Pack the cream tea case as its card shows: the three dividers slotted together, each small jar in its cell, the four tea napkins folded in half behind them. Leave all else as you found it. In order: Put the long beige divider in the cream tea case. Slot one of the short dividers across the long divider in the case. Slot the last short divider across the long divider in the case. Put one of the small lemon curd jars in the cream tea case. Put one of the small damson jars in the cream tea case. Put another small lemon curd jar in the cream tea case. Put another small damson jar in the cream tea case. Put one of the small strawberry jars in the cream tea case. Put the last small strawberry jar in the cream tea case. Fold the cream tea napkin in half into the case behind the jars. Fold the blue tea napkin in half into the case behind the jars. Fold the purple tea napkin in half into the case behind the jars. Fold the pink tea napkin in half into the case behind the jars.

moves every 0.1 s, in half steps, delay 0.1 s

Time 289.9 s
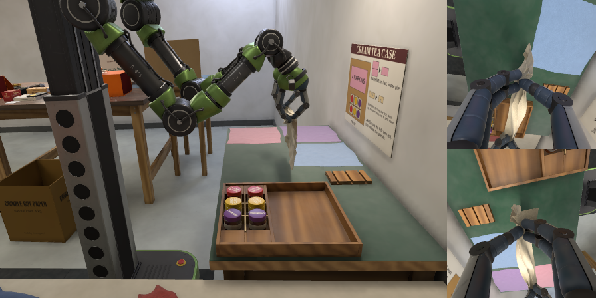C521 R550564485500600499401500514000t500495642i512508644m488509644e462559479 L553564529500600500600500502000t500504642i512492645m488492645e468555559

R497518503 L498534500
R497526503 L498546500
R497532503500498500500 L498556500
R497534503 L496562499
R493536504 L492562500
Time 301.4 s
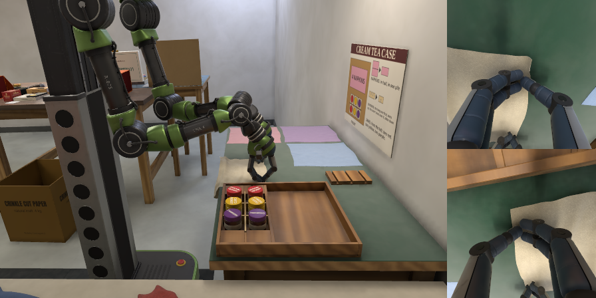C521 R527617487500600499401500511000t500493643i512506645m488506645e425573475 L529617528501600500600499500000t500507644i512494645m488494645e437571571

Rt500493504i500507503m500507504 Lt500507503m500494503
R500510500t500493504i500507503m500508504 L500508500t500508503i500494503m500493503
R504510501t500492503i500508502m500508503 L504508501t500508503i500493503
R510512500t500491503i500507502m500509503 L510510500t500508503m500493503
R518512500t500491503i500507502 L518510500
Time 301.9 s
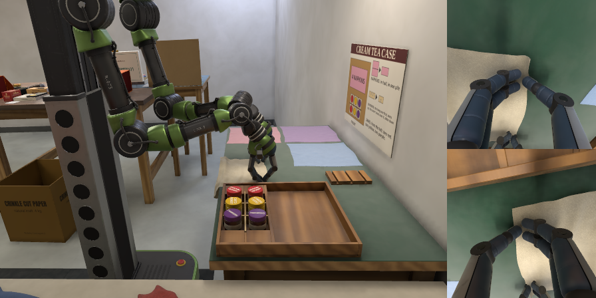C521 R527617487500600499401500511000t500492645i512510646m488509646e426573475 L530617528501600500600499500003t500511645i512491646m488491646e437571570

R526512499t500491503i500505502 L524510499i500495502m500494502
R533514499500500500500t500495502 L533512499
R537514500t500498500i500499500 L535514499t500498499m500500501
R539516500t500503499i500495499m500497500 L536516498t500496498i500505499m500504499
R537518500t500505498i500494499m500491499 L536516498i500508498m500508498
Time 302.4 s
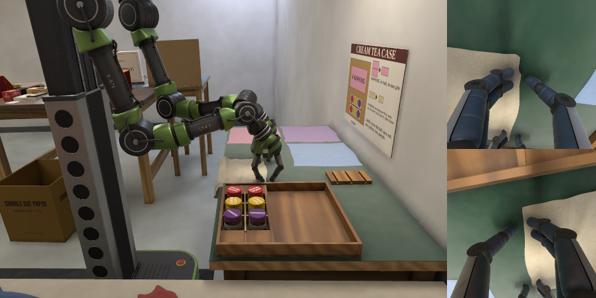C521 R532616486499600499401500511019t500484647i512516648m488524650e430572475 L534616528500600500600500500017t500514647i512482649m488478650e441570569

R533518501i500495499m500484497 L532518497i500506498m500515496
R525520501m500477495 L526518499t500499500m500520496
R518520500i500498499m500472493 Lm500523494
Rm500468492 Lm500523494
Rm500466490 Lm500521494
